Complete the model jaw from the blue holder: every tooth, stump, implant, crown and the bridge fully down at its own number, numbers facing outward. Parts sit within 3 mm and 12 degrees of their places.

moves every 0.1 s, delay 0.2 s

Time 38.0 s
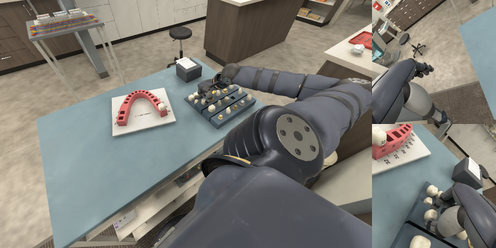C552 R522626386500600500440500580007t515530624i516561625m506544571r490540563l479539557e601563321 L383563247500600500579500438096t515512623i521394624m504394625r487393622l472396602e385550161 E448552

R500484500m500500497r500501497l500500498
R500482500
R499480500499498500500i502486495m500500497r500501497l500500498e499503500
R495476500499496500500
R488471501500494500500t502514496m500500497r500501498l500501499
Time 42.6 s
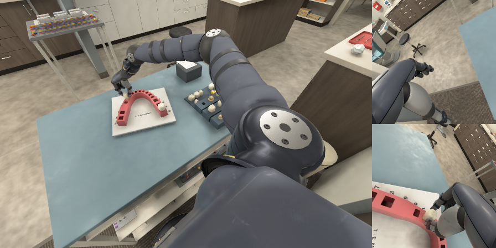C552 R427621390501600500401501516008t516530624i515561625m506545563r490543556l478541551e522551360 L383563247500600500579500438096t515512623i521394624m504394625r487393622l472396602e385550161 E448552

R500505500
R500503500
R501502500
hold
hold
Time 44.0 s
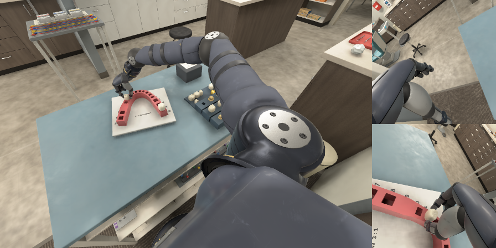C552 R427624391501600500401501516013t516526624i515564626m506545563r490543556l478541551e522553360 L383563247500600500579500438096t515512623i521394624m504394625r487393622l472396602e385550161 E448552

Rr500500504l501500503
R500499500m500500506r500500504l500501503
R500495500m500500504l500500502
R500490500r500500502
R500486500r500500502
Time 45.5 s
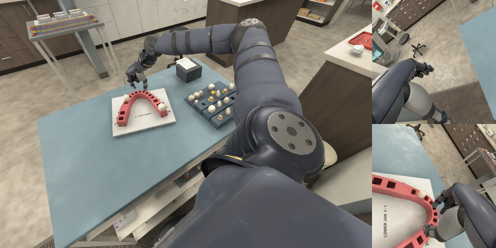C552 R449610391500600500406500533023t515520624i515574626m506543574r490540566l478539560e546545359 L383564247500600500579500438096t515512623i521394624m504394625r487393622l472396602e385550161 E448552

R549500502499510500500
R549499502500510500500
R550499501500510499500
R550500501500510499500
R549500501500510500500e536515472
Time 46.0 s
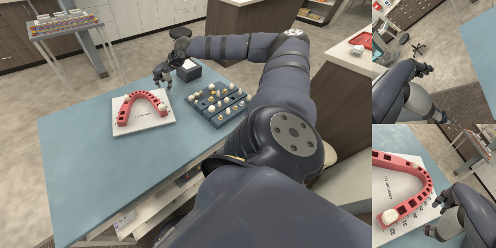C552 R477610392500600500414500550023t515520624i515574626m506543574r490540566l478539560e571549351 L383564247500600500579500438096t515512623i521394624m504394625r487393622l472396602e385550161 E448552

R550500501499510500500e533518471
R550500501499509499500e529517471
R549500501500509499500e527513470
R549501501500510500500e524514469
R546503501500509500500
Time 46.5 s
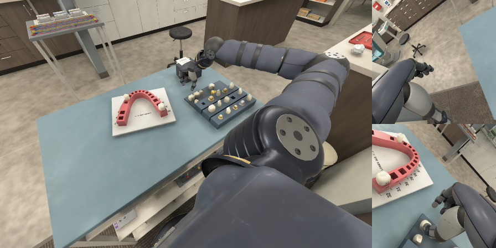C552 R505610393500600499425500566023t515520624i515574626m506543574r490540566l478539560e591557335 L383563247500600500579500438096t515512623i521394624m504394625r487393622l472396602e385550161 E448552

R540507501500508499500
R532512501499507499500
R523514501500506500500
R513514501
R505512500500502499500
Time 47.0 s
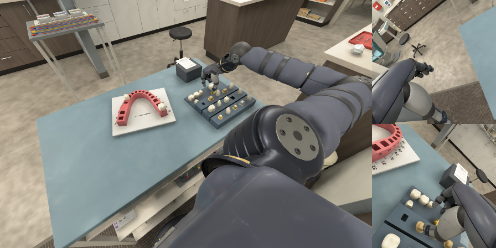C552 R528613393500600499437501578023t515520624i515574626m506543574r490540566l478539560e602562320 L383563247500600500579500438096t515512623i521394624m504394625r487393622l472396602e384550161 E448552

Re500502500
R500501500500500500500
R500500500
hold
R500501500t500503500i500495499
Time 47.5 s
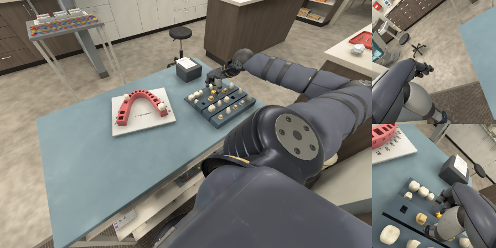C552 R532617393500600499440501580023t515520624i515574626m506543574r490540566l478539560e603562318 L383563247500600500579500438096t515512623i521394624m504394625r487393622l472396602e385550161 E448552

R500505500t500504500i500494499
R500510500i500495500
R500513500t499504500i500496500
R500514500i500496500
R500514499t500503500i500495500
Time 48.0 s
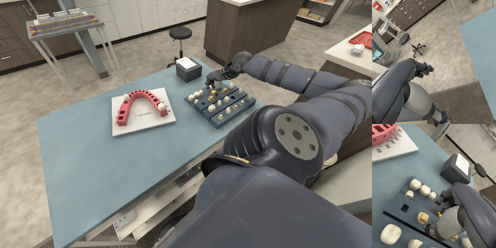C552 R532620394500600499440501580017t516524624i515569625m506543574r490540566l478539560e603562318 L383563247500600500579500438096t515512623i521394624m504394625r487393622l472396602e385550161 E448552

R500512499t500503500i500496500e499504500
R500507500t500504500i500496500
Ri500495500
Rt500504500
Rt500504500i501495500
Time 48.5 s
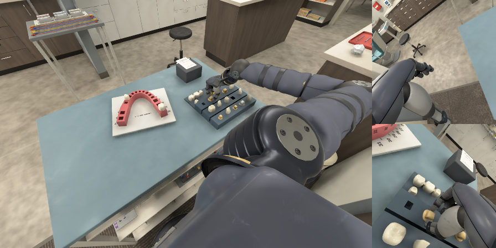C552 R532627393500600499440501580009t515529624i515563625m506543574r490540566l478539560e602563319 L383563247500600500579500438096t515512623i521394624m504394625r487393622l472396602e385550161 E448552

Rt500504500i501495500
Rt500502499i500497499
Rt501507498i501492497m500500498r500500498l501501498
Rt501513496i502487495m500500497r500500497
R500499500t501514496i502487495l501501497
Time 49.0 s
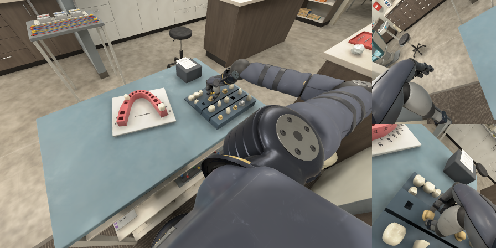C552 R532627393500600499440501580005t515530624i516559626m506543574r490540566l478539560e602563319 L383563247500600500579500438096t515512623i521394624m504394625r487393622l472396602e385550161 E448552

R500494500t501515496m500500497r500500497l501500497
R500489500i502487495m500500497r500500497
R500486500m500500497l500500498
R500484500t502514496m500500497r500500497l500500498
R499483500500502500500
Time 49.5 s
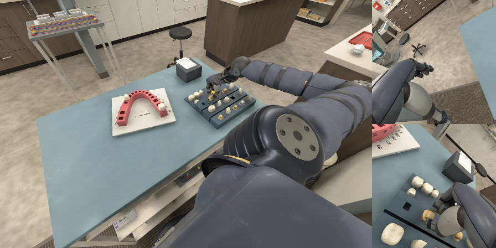C552 R532623394500600499440501580004t515532624i516558625m506544569r490540561l479540556e602563319 L383563247500600500579500438096t515512623i521394624m504394625r487393622l472396602e385550161 E448552

R499482500500505500500m500500497r500501497l500501498
R498481499500509500500
R495480499500512500500m500500497r500501498l500501498e498502503
R490479498500515500500
R485478498500517499500
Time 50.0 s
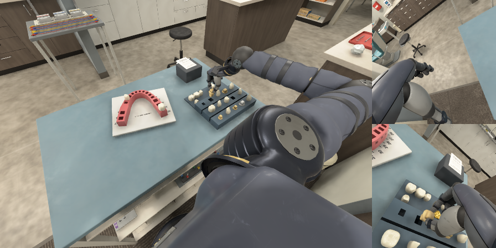C552 R531613393500600499448500586004t515532624i516558625m507544565r490541558l478541553e603562318 L383563247500600500579500438096t515512623i521394624m504394625r487393622l472396602e385550161 E448552

R480481497500518499500m500501498r500501499l500501499
R475486496500518500500
R473491495500518500500
R472495494500519500500r499502499
R471498494500519500500
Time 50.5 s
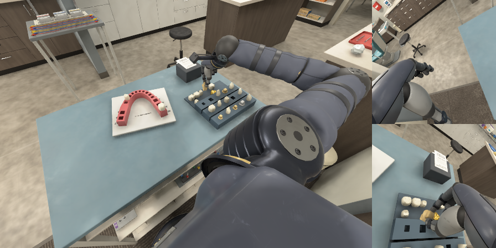C552 R521603392500600500479500598004t515532624i516558625m507545562r490542556l478542551e598560326 L383563247500600500579500438096t515512623i521394624m504394625r487393622l472396602e385550161 E448552

R471500495500518500500
R471500495500518500500
R471500494499519499500
R472500494499519499500
R472500495500518500500
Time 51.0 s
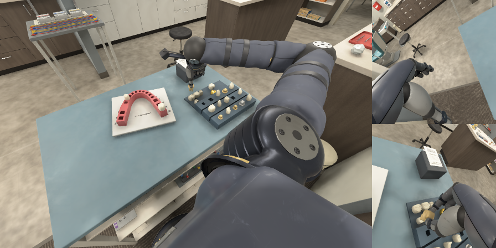C552 R505603388500600500515500599004t515532624i516558625m507545562r489543556l478542551e583552343 L383563247500600500579500438096t515512623i521394624m504394625r487393622l472396602e384550161 E448552

R471500495500518500500e456485521
R471500494500518500500e455485518
R471499494500518500500e455486514
R472500494500519500500e455490511
R471500495500519500500e455494509
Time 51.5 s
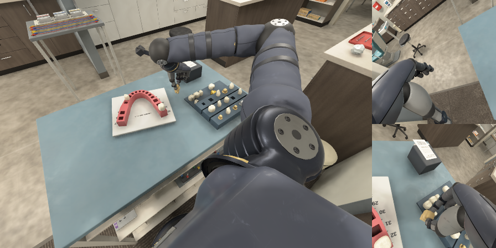C552 R489603385500600499548501588004t515532624i516558625m507545562r489543556l478542551e559544356 L383563247500600500579500438096t515512623i521394624m504394625r487393622l472396602e385550161 E448552

R472502495500518500500
R473504495500517500500
R475505495500516500500
R479508495500514500500e467500500
R484513496500511500500e473495498
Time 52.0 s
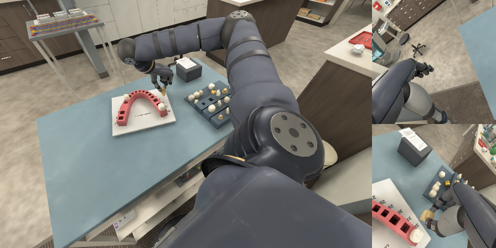C552 R474604382500600500576500565004t515532624i516558625m507545562r489543556l478542551e535541360 L383563247500600500579500438096t515512623i521394624m504394625r487393622l472396602e385550161 E448552

R492517498500506500500
R498519500
R501518500
R501514500
R501507500
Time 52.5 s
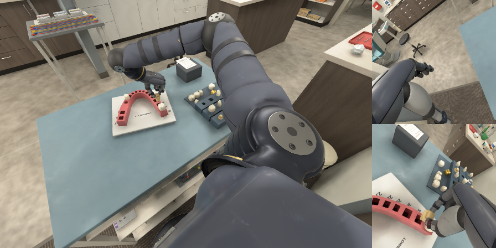C552 R468613381501600499584500554004t515532624i516558625m507545562r489543556l478542551e522542360 L383563247500600500579500438096t515512623i521394624m504394625r487393622l472396602e385550161 E448552

hold
hold
hold
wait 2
R500501500t503516495i503485495
R500503500t503517494
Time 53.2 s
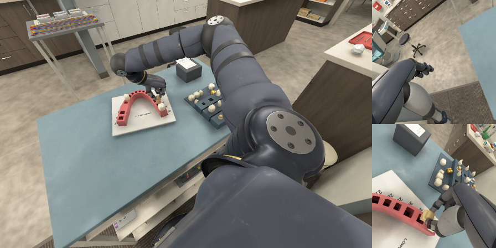C552 R468615381500600499584500555004t515532624i516558625m507545562r489543556l478542551e522544360 L383563247500600500579500438096t515512623i521394624m504394625r487393622l472396602e385550161 E448552

R500505500
R500506500i502484494
R500506500
R500505500
R500505500
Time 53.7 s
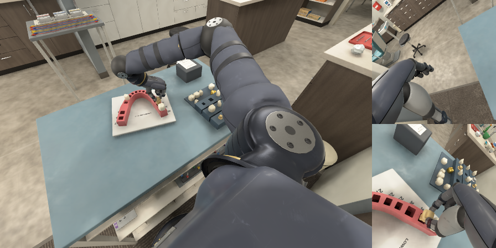C552 R468618381500600499584500555004t516533624i517559626m507545562r489543556l478542551e522544360 L383563247500600500579500438096t515512623i521394624m504394625r487393622l472396602e385550161 E448552

R500506500
R500506500
R500505500
R500505500
R501507500
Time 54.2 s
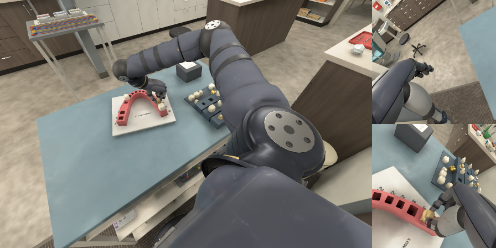C552 R468621381500600499584500555004t516533624i517559626m507545562r489543556l478542551e521546360 L383563247500600500579500438096t515512623i521394624m504394625r487393622l472396602e385550161 E448552

R500501501
hold
hold
hold
hold
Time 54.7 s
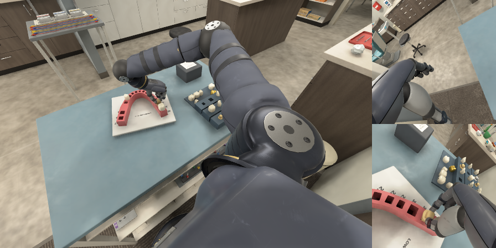C552 R468621381500600499584500555004t516533624i517558626m507545562r489543556l478542551e521546360 L383563247500600500579500438096t515512623i521394624m504394625r487393622l472396602e385550161 E448552

hold
Ri502483493
R501501501i502482493
R501501502
R500502502t502517495
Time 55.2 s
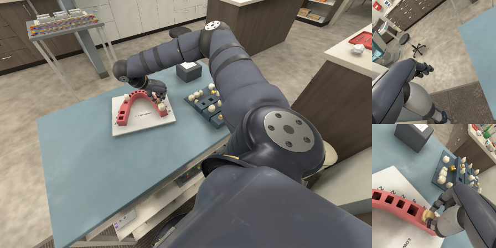C552 R468621381500600499584500555004t516533624i516558626m507545562r489543556l478542551e521546360 L383563247500600500579500438096t515512623i521394624m504394625r487393622l472396602e385550161 E448552

R499503500
hold
R499502500
R499502499
R499502498
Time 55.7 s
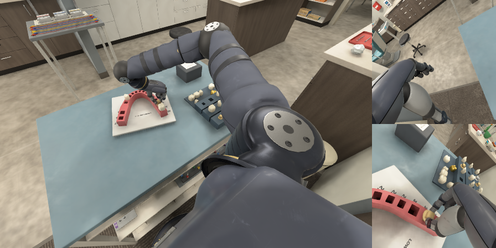C552 R468622382501600499584500555004t516532624i516558626m507545562r489543556l478542551e521547360 L383563247500600500579500438096t515512623i521394624m504394625r487393622l472396602e385550161 E448552

R500502498
R501502499
R501502499
R502502499
R502501500
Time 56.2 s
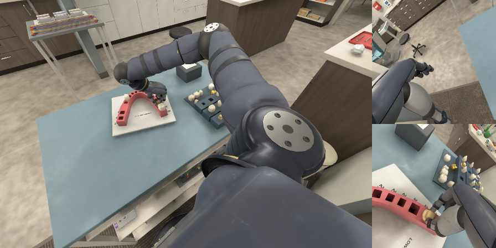C552 R468623381500600499584500555004t516533624i516558626m507545562r489543556l478542551e521548360 L383563247500600500579500438096t515512623i521394624m504394625r487393622l472396602e385550161 E448552

R502502501
R502502502
R501502502
R500502502500501500500
R499502501
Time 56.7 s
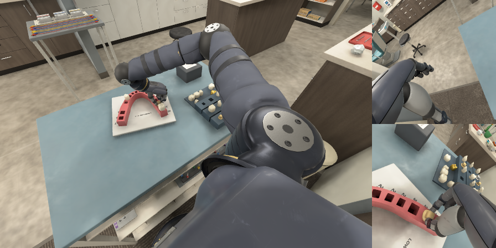C552 R469624381500600499584500555004t516532624i516558625m507545562r489543556l478542551e521548360 L383563247500600500579500438096t515512623i521394624m504394625r487393622l472396602e385550161 E448552

hold
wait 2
R500500500t501512496i502489496
Rt500503499i500497499
Rt500499500i500501500
Rt500498500i500502500
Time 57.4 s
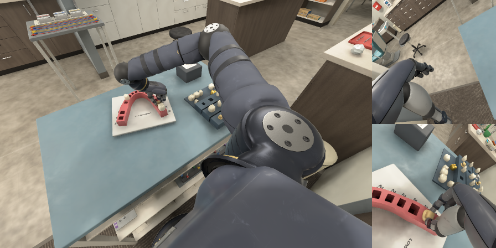C552 R468623381500600500584500554004t516532624i516558626m507545562r489543556l478542551e521548360 L383563247500600500579500438096t515512623i521394624m504394625r487393622l472396602e385550161 E448552

Rt500497500i499503500
Rt500495500i499507500m500500501r500499501l500500501
Rt500489500i500513500m500499505r500498504l501498503
Rt500492500i500511500m500497506r500499503l501497504
R500500500m500500506r500499506l500499504
Rm500500506l500500502
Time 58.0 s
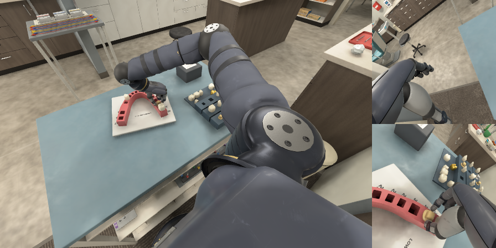C552 R468624381500600499584500554015t516525624i515566626m507544564r490542557l478541552e521548360 L383563247500600500579500438096t515512623i521394624m504394625r487393622l472396602e385550161 E448552

Rm499501506r500500503l500500502
Rr500500502l501500502
R500499500r500500502
R500495500m500500501r500500502l501500502
R500490500r500500502
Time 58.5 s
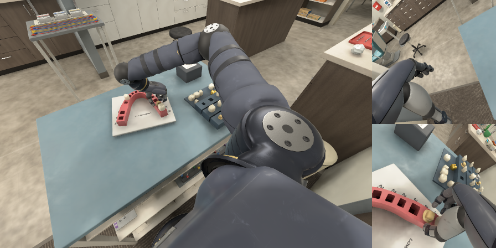C552 R468624381500600499584500554023t515520624i515573626m506543573r490541563l478540557e521548360 L383563247500600500579500438096t515512623i521394624m504394625r487393622l472396602e385550161 E448552

R501486500500499500500
R502484500500498500500r500499501l500499501
R507482500500495500500
R513482501500491500500
R523484501500487500500
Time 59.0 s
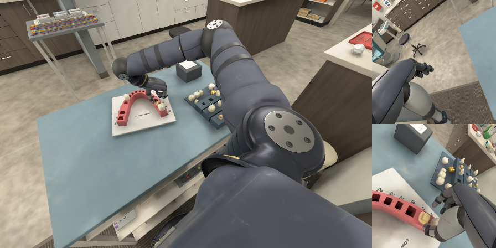C552 R469618381500600499583500555023t515520624i515574626m506543574r490541566l479539559e523546360 L383563247500600500579500438096t515512623i521394624m504394625r487393622l472396602e385550161 E448552

R531488501500485500500
R537493502500484500500
R540497502500483500500
R540499502500482500500
R539500502500482500500
